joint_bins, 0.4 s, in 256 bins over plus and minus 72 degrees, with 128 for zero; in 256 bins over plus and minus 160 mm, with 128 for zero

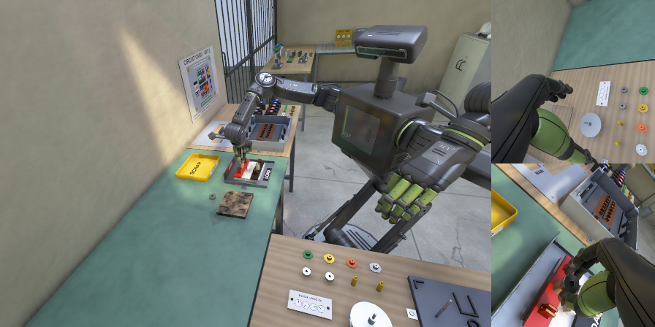R joints 108 29 -123 82 102 -105 166, 485 -273 930, 0 1 -100, -52 -85 -1, 24, tips 17 28 124, 24 67 126, 6 67 126, -10 43 56, -22 42 51. L joints 105 85 -53 120 96 -104 35, 337 372 1172, 0 0 -100, -100 0 0, 96, tips 15 12 123, 21 -106 124, 4 -106 125, -13 -107 122, -28 -104 102. Torso joints 383. Base. Camera 739 587 1537, -25 -78 -58, -93 36 -8

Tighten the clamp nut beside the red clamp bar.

138 142 123 166 90 150 80 98 128 122 128 128 133 128 128 133 128 128 127 132 127 128 130 128 128 128 128 128 128 128 255 128 128 128 128 128 128 128 128 128 128 128 128 128 128 128 128 128 128 128
